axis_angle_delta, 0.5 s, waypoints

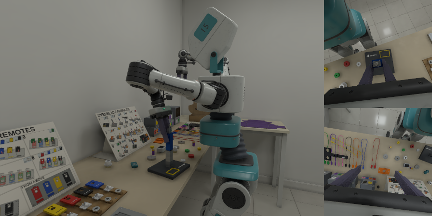R 371 -347 394, 0 0 -100, 0 100 0, 128. L 267 177 159, -34 7 -94, 20 98 0, 30. Base. Camera -81 1038 429, 41 -91 -12, -91 -41 0

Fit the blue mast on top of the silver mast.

left position: 0.0 0.0 -0.4; rotation: -0.39 -0.43 -0.81 0.6; gripper: 2.0
base: 0.0 0.0 0.0
